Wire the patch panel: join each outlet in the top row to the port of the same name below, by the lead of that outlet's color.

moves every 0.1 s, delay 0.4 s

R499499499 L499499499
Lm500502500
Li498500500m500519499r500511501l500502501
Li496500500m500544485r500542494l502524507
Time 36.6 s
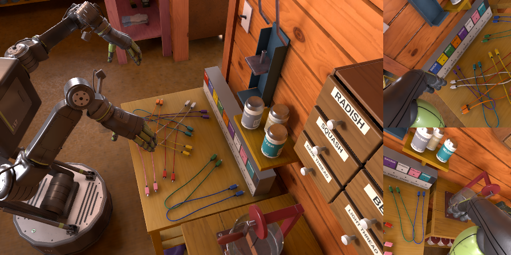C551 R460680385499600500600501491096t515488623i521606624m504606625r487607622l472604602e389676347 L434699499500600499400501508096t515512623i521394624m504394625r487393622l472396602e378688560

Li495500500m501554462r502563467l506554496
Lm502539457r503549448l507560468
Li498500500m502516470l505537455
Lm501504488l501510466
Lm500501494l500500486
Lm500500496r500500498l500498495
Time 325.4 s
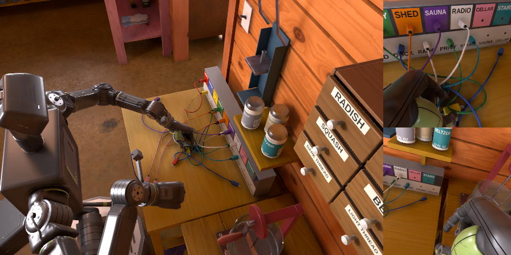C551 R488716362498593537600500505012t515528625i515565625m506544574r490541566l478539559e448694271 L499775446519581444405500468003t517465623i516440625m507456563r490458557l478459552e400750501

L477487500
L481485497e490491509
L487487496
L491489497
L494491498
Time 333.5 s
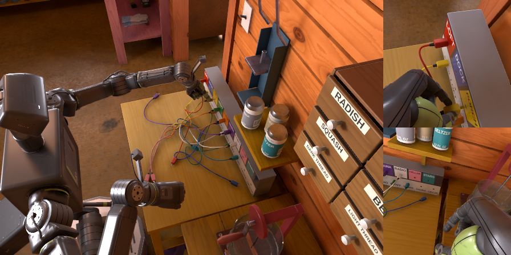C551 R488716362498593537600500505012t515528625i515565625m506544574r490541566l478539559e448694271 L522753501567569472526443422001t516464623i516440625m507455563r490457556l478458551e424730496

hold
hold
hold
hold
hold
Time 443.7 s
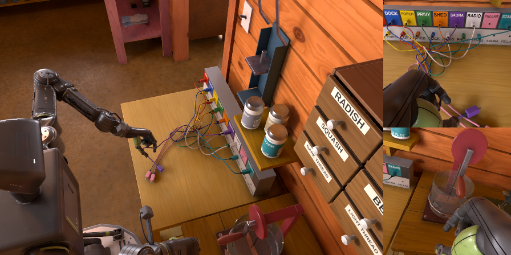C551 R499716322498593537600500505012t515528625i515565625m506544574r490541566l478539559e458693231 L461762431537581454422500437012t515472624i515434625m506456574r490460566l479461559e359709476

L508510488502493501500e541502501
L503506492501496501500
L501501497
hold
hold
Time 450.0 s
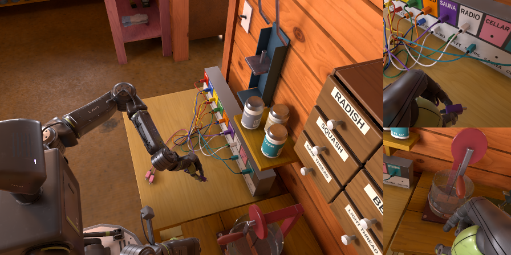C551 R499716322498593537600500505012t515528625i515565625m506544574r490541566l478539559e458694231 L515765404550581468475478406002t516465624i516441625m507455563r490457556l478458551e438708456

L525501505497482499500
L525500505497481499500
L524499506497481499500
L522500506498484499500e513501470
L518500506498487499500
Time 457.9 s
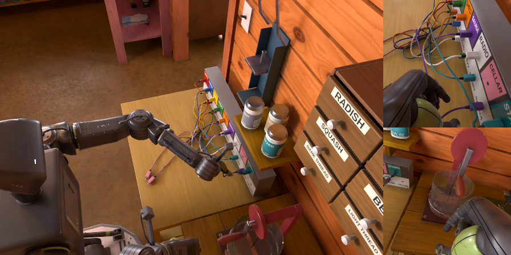C551 R499716322498593537600500505012t515528625i515565625m506544574r490541566l478539559e458693231 L539758408564577502543467416018t515476624i515430625m506456574r490460566l479461559e457712426

L495496500497502507500i500494500
L495496500496503508500i499504501
L496496500496505510500
L496495500496507512500i500504500
L497495500498508512500i500503500
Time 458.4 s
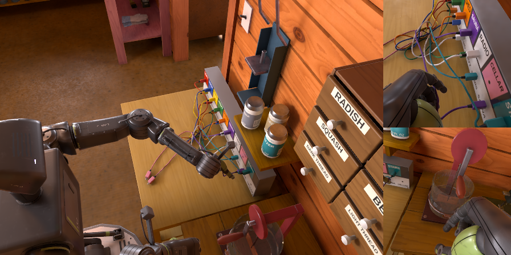C551 R499716322498593537600500505012t515528625i515565625m506544574r490541566l478539559e458693231 L538757407560580498543466416047t515493624i516406624m506456574r490460566l479461559e457712427

L498495500500508511500
L498496500501507510500
L498497500501505507500
L498498501501503504500
L499498501500501501500i500499500
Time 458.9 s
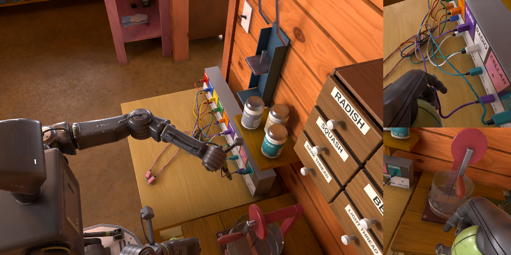C551 R499716322498593537600500505012t515528625i515565625m506544574r490541566l478539559e458693231 L535756406542590487540469414047t515496624i515411625m507456574r490460566l479461559e458709424

hold
hold
hold
hold
L495498502501503500500t500487500i500512500
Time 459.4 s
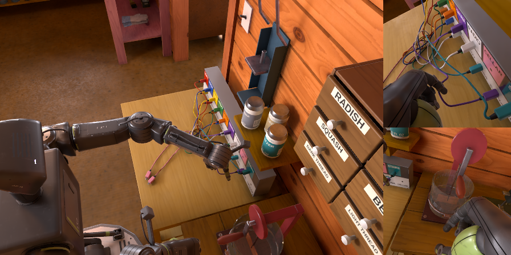C551 R499716322498593537600500505012t515528625i515565625m506544574r490541566l478539559e458693231 L535755406530594486536475410047t515496624i515412625m507456574r490460566l479461559e459707419

L492496503501506499500
L488494504501508498500t500489500i500512500
L485493505502511498500t500491500i500512500
L482492506502515498500t500492500i500511500
L479491506502517497500t500491500i500506500
L477492507502518496500t500499499i500504499e482496535
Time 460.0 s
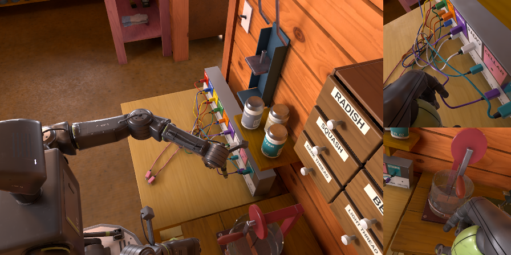C551 R499716322498593537600500505012t515528625i515565625m506544574r490541566l478539559e458693231 L533754407530594485531475408031t515485624i515422625m507456574r490460566l479461559e458707423

Re502504501 L477493507502518497500t501489497i502515496m500500498r500500498l500499499e480495533
L477494507502518497500t500498500i500503500m499500500r500500499l500500501e479497531
L477496506502517497500t501487497i502511497m500500498r500500498l500500499e477499530
L477495507501517496500t500502502i499493502m500500501r500500501l500500501
L477497507500518496500
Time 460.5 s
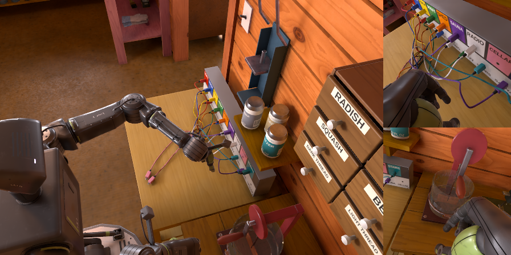C551 R499716322498593538600500505012t515528625i515565625m506544574r490541566l478539559e458693230 L522750410531593480501479402015t515475624i515434625m507456574r490460566l479461559e450707441

L477496507500518496500t499506502
L477497507500518496500
L477498507500518496500
L477498507500518496500
L477498507499517496500
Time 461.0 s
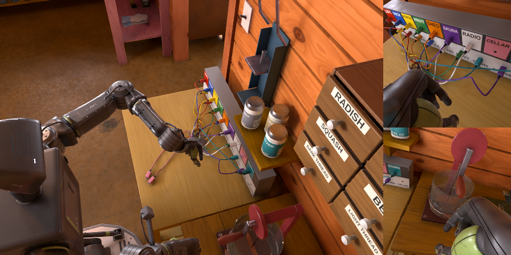C551 R499716322498593537600500505012t515528625i515565625m506544574r490541566l478539559e459694231 L510748413529591472467483407010t515471624i515436625m506456574r490460566l479461560e437706457

L477499507499517496500
L477501507499518496500
L478501507498518496500
L478502507498518496500
L479503506498518496500
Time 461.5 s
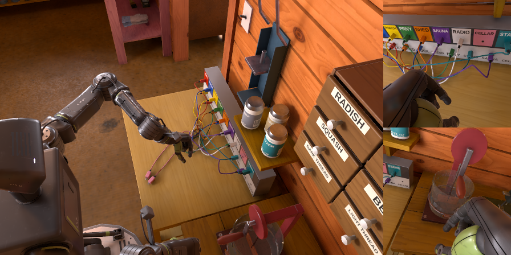C551 R499716322498593537600500505012t515528625i515565625m506544574r490541566l478539559e459694231 L498748416526589463437487423012t515472625i515435625m506456574r490460566l479461560e420708470

L480504506498517497500
L480504506497517497500
L480505506497518497500
L481507506497518497500
L482508506497518497500
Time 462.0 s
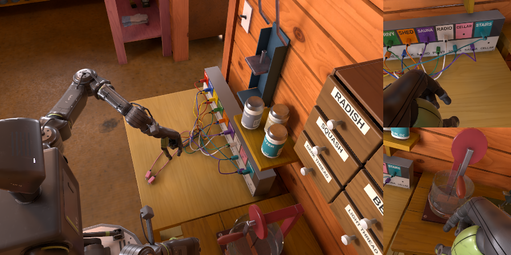C551 R499716322498593537600500505012t515528625i515565625m506544574r490541566l478539559e459694231 L486749419518587454414491449012t515472625i515435625m506456574r490460566l479461560e398710478

L482509506497518497500
L483510506497518497500
L484510505496518497500
L484511505496518498500
L485512505497518498500
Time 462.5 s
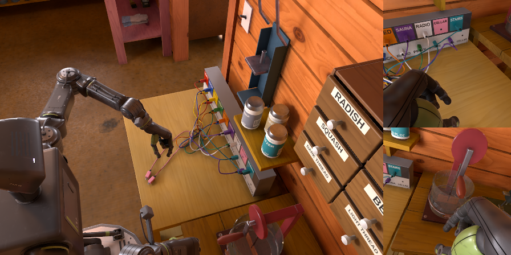C551 R499716322498593537600500505012t515528625i515565625m506544574r490541566l478539559e459694231 L475753422505583445402494481012t515472625i515435625m506456574r490460566l479461560e381710479

L487511504497516498500
L489510503497513499500
L492508501497510499500
L494505501498508499500
hold
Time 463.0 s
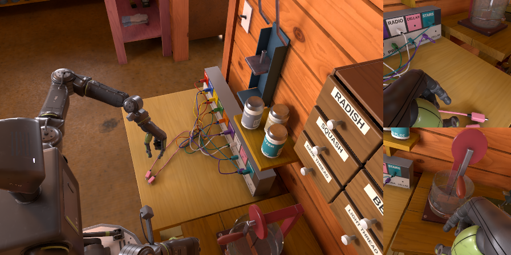C551 R499716322498593537600500505012t515528625i515565625m506544574r490541566l478539559e459694231 L466759425490580440401498514012t515472625i515435625m506456574r490460566l479461560e375711479

L499500500
hold
hold
hold
hold
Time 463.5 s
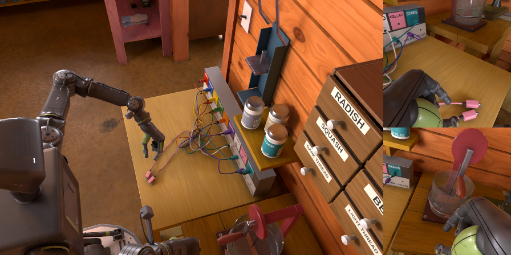C551 R499716322498593537600500505012t515528625i515565625m506544574r490541566l478539559e459694231 L462763426483578440404500528012t515472625i515435625m506456574r490460566l479461560e376713479

L500500499
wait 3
L498503495500501500500
L497507490
L496511486500501500500
L494513485500501500500
L494515485500501500500
L495516487500501500500
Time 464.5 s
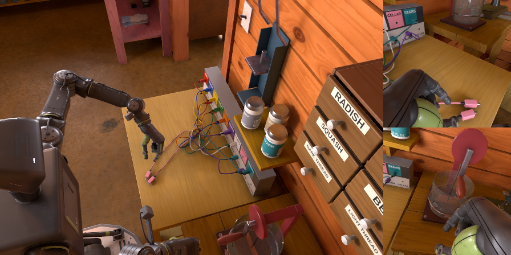C551 R499716322498593537600500505012t515528625i515565625m506544574r490541566l478539559e459694231 L462764424482578440404500529012t515472625i515435625m506456574r490460566l479461560e376713479

L496514490
L498511494
L499508497e503498501
L499504498e502497501
hold
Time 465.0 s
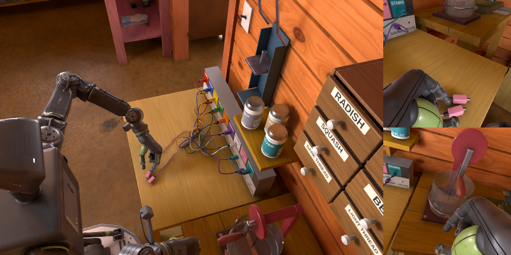C551 R499716322498593537600500505012t515528625i515565625m506544574r490541566l478539559e459694231 L459772417481578440405500530012t515472625i515435625m506456574r490460566l479461560e378715479

L500500500
hold
hold
Lt500494500i500505500
hold
Lt500494500i500506500
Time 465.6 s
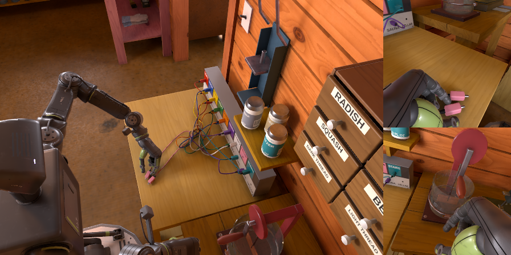C551 R499716322498593537600500505012t515528625i515565625m506544574r490541566l478539559e459694231 L459775416481578440405500530012t515472625i515435625m506456574r490460566l479461560e379716479

Lt500495500i501506500
Lt500497499i500503499
Lt501492497i502508497m500500498r500500498l500500498
Lt501487495i502513495m500500497r500500497
Lt501486495i502514495m500500497l501500497
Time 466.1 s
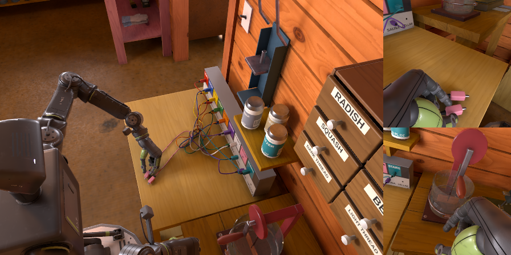C551 R499716322498593537600500505012t515528625i515565625m506544574r490541566l478539559e459694231 L459775416481578440405500530004t515467625i515439626m506456574r490460566l479461560e379716479

Lt501486495i502514495m500500497r500500497
Lm500500497r500500497l501499497
Lm500500497r500500497
Lm500500497r500500497l500500498
Lm500500497r500500497l500500498
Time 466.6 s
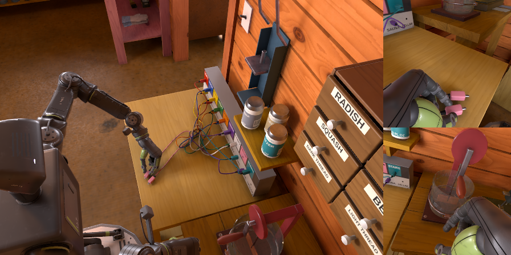C551 R499716322498593537600500505012t515528625i515565625m506544574r490541566l478539559e459694231 L459775416481578440405500530002t515465624i516441625m507456571r490460563l479461557e379716479

hold
Lm500500497r500499498l500499498
L500496500
L500492500
L500488502m500499498r499499499l500499499
L501485503
L501484505
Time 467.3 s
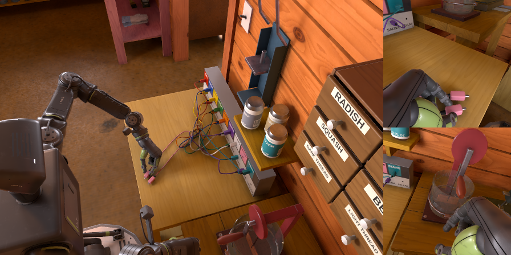C551 R499716322498593537600500505012t515528625i515565625m506544574r490541566l478539559e459694231 L459775416481578440405500530002t515465624i516441625m507456565r491459558l479459552e379716479

L502486506r500499499
L501492504
hold
hold
L505498496501499501500t502483495i503517494
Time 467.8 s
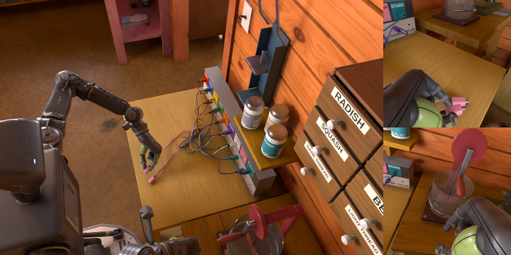C551 R499716322498593537600500505012t515528625i515565625m506544574r490541566l478539559e459694231 L459768418481578440405500530003t515465624i516441625m507455563r490458557l478458551e378714479

L512497492501496502500t503475490i505526488m500500501
L518496488502493503500t504472488i506528486
L523496485502491504500r500499500
L529495481502490505500t504472488
L534494478503488506500m500500499
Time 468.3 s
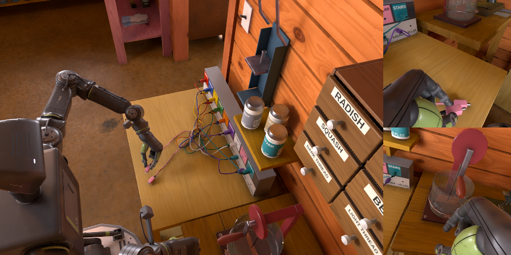C551 R499716322498593537600500505012t515528625i515565625m506544574r490541566l478539559e459694231 L461767417481578440404499529003t515465624i516441625m507455563r490458556l478458551e378714479

L536494477503487507500
L536494477502486507500
L536495478501486506500
L535495478501486506500
L535496478501486507500e542493483
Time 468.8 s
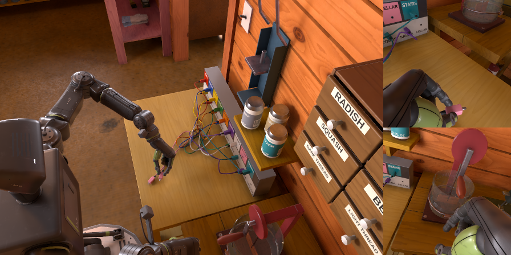C551 R499716322498593537600500505012t515528625i515565625m506544574r490541566l478539559e459694231 L477765408485579440401489510002t515465624i516441625m507455563r490457556l478458551e393714478

L536496478500486507500e543492479
L536497478500487507500
L536498478499487507500
L536497479499486506500
L535499480498486506500
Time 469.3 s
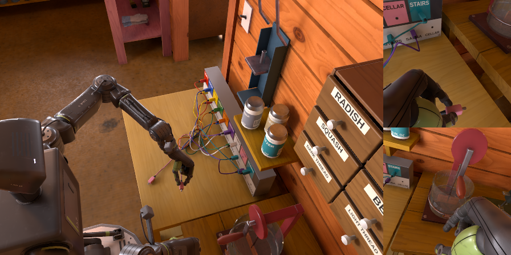C551 R499716322498593537600500505012t515528625i515565625m506544574r490541566l478539559e459694231 L497762395490578438404476485002t515465624i516441625m507455562r490457556l478458551e417712471

L533500483498485505500
L529501488498484504500
L524501494498483504500
L520501498498482503500e514495483
L517501501498482502500
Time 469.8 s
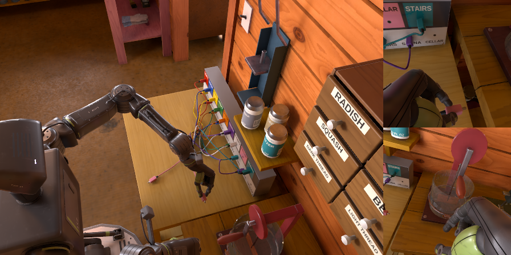C551 R499716322498593537600500505012t515528625i515565625m506544574r490541566l478539559e459694231 L518762383496575434415463463002t515465624i516441625m507455562r490457556l478458551e438711457

L515500502498482502500
L513500503498482502500
L512501504498482502500
L511501505498482502500
L510500505498482501500
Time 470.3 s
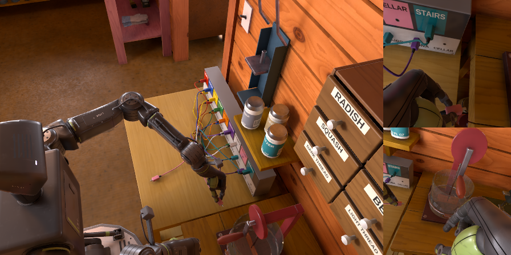C551 R499716322498593537600500505012t515528625i515565625m506544574r490541566l478539559e459695231 L531763381513573433434456439002t515465624i516441625m507455562r490457556l478458551e447710446

L510500506498482501500
L509501507498482501500
L508501507498482501500
L508501507498482500500e505498489
L508500507498482500500
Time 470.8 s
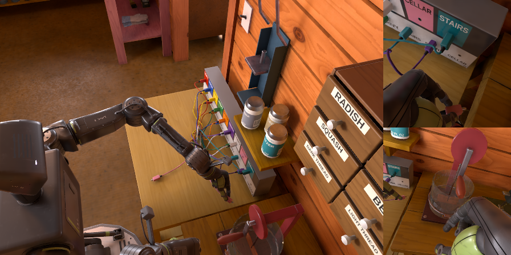C551 R499716322498593537600500505012t515528625i515565625m506544574r490541566l478539559e459695231 L538764384533571438459451423002t515465624i516441625m507455562r490457556l478458551e451710440

L508500508498482500500
L507502508498482500500
L507500508498482500500
L507500508498482500500
L507500508498482500500
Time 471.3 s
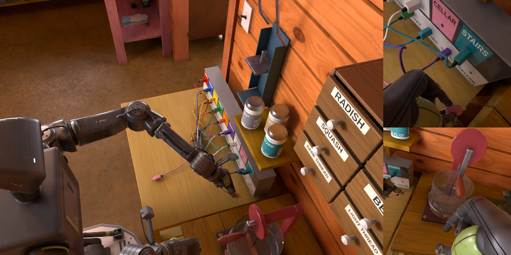C551 R499716322498593537600500505012t515528625i515565625m506544574r490541566l478539559e459693231 L544764388552569450488448416002t515465624i516441625m507455562r490457556l478458551e454710434

L506500508499484500500
L504500506499486499500
L503499505499489499500
L502499504499492499500e503497492
L501499503499495500500
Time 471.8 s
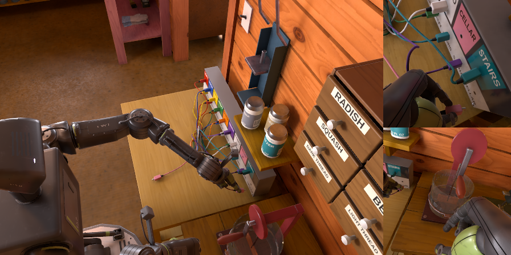C551 R499716322498593537600500505012t515528625i515565625m506544574r490541566l478539559e459694231 L549765393566568467516444419002t515465624i516441625m507455562r490457556l478458551e457712427

L501499503500496500500
hold
hold
hold
hold
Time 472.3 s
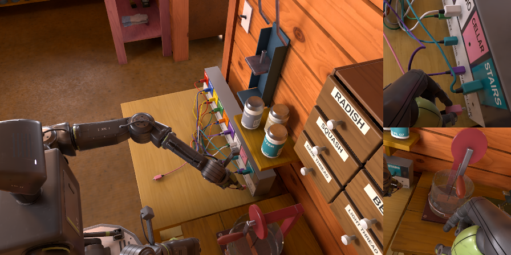C551 R499716322498593537600500505012t515528625i515565625m506544574r490541566l478539559e459694231 L551766396571567477529443423002t515465624i516441625m507455562r490457556l478458551e458712422

hold
hold
L498498501
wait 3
L502499502
L504498503
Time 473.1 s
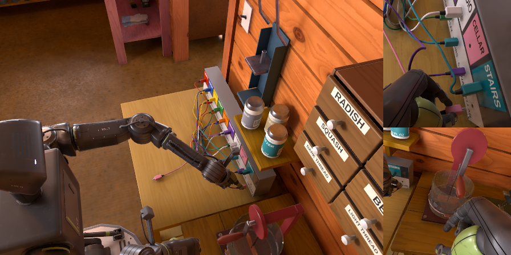C551 R499716322498593537600500505012t515528625i515565625m506544574r490541566l478539559e459694231 L551766396571567478530443423002t515465624i516441625m507455562r490457556l478458551e459712421

L505498503
L504499502
L503499501
L502499501
L502499501
L502499501
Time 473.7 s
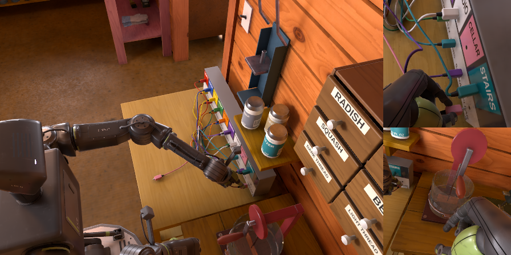C551 R499716322498593537600500505012t515528625i515565625m506544574r490541566l478539559e459694231 L553765397571567478530443423002t515465624i516441625m507455562r490457556l478458551e459712420

L503499502
L503499502
hold
L502499501
hold
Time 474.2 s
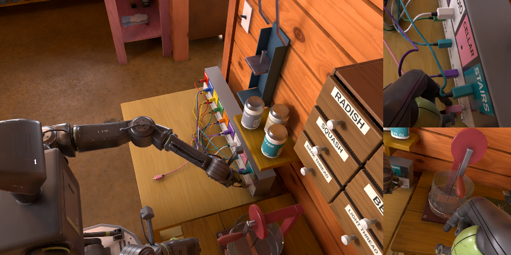C551 R499716322498593537600500505012t515528625i515565625m506544574r490541566l478539559e459694231 L555765397571567478530443423002t514465624i516441625m507455562r490457556l478458551e459712418

hold
L497499499
L494499499
L494499500t505471487i506528486
hold
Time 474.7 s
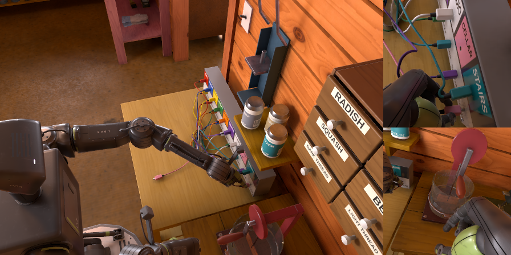C551 R499716322498593537600500505012t515528625i515565625m506544574r490541566l478539559e459694231 L555765398571567478530443423002t513464624i516441625m507455562r490457556l478458551e460712417

hold
hold
hold
hold
L499499499504497500500
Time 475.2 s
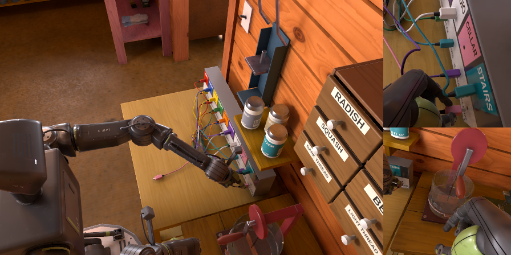C551 R499716322498593537600500505012t515528625i515565625m506544574r490541566l478539559e459694231 L553765397571567478530443423002t513465624i516441625m507455562r490457556l478458551e459712420

L498499498508494499500
L498498497509494499500e504511480
L499498498509495500500e501517480
L498500499506496500500
L499499500
hold
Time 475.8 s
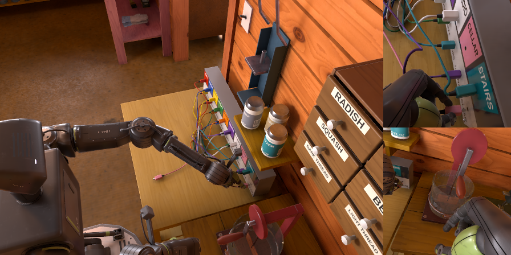C551 R499716322498593537600500505012t515528625i515565625m506544574r490541566l478539559e459694231 L553765397572568485533448421002t513465624i516441625m507455562r490457556l478458551e460712416

hold
L496499499e499504502
L494499499e498509504
L496499500e499507501
hold
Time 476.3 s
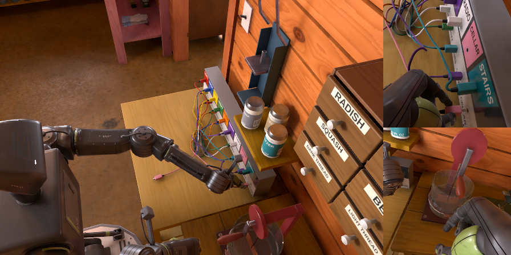C551 R499716322498593537600500505012t515528625i515565625m506544574r490541566l478539559e459694231 L553765397573568495537455419002t513465624i516441625m507455562r490457556l478458551e460716411

hold
hold
L498499501
L497499504 B500500498
L495499509500498500500e497505507 B501500493
